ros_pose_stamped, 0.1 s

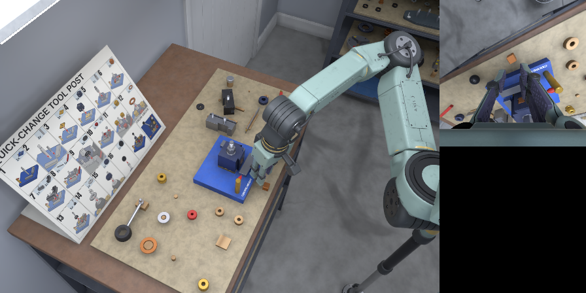R 571 22 72, 10 -4 -99, 40 92 0, 27. Base. Camera 421 551 906, 28 -53 -80, -87 -48 1
pose: {position: {x: 0.5709, y: 0.0221, z: 0.0723}, orientation: {x: 0.203, y: 0.978, z: -0.009, w: 0.051}}
gripper: {position: 0.0273}
base: {forward: 0.0000, left: 0.0000, turn_left: 0.000}

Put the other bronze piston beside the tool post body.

pose: {position: {x: 0.5587, y: 0.0316, z: 0.0645}, orientation: {x: 0.348, y: 0.937, z: -0.003, w: 0.026}}
